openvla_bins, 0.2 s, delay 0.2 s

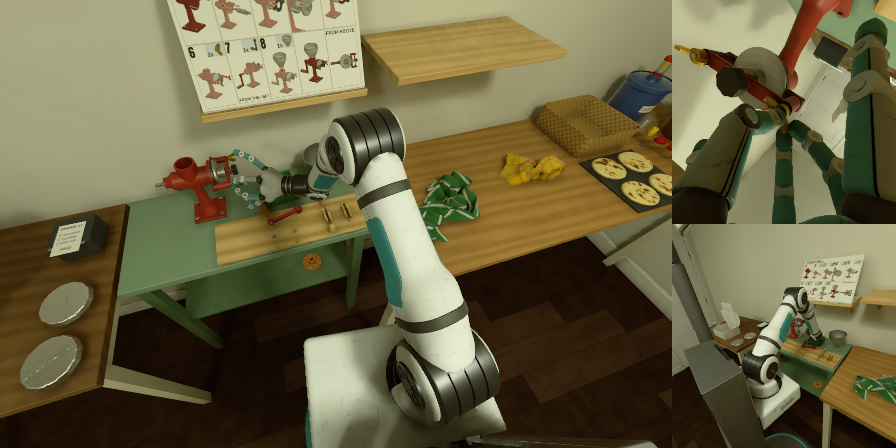R -301 -124 865, -99 -5 16, -17 46 -87, 7, tips 0 -10 146, 95 -31 143, 7 10 146, -7 10 146, -89 -29 145. Base. Head -9 54. Camera 789, 0 -59 -81

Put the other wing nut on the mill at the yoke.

128 128 128 128 128 128 16 128 127 128 128 128 128 129 128 128 127 128 128 127 128 128 128 128 128 128 128
